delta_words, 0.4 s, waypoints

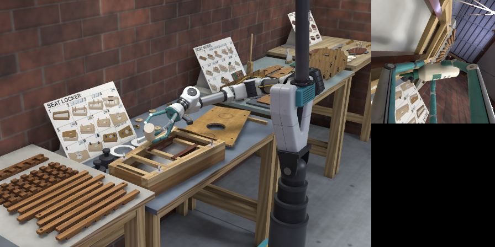R -132 821 1898, -56 34 -76, -22 -94 -26, 54, tips 0 -33 198, 27 15 198, -31 17 199. Base. Camera 971, 0 37 93, 100 -1 0

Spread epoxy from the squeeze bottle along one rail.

R left 22 near 36 tipaway 0 close 15t499505499i494502499m514491496 B500500500
